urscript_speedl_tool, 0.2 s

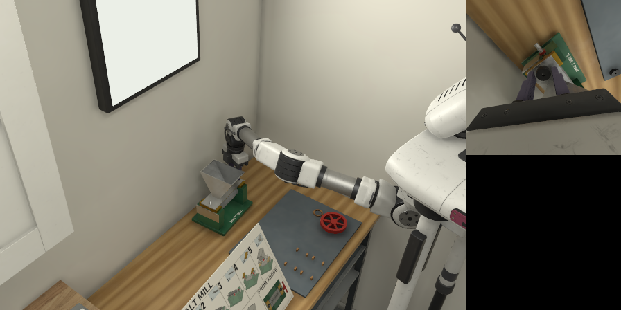R 18 1292 1520, -2 100 -3, 54 -1 -84, 33. Base. Camera 1432, 1 62 79, 100 -1 0

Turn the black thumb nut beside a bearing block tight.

speedl(in_tool([0.000, 0.000, 0.000, 0.00, 0.00, -0.01]), a=5)
rq_move(255)
set_base([0.000, 0.000, 0.00])
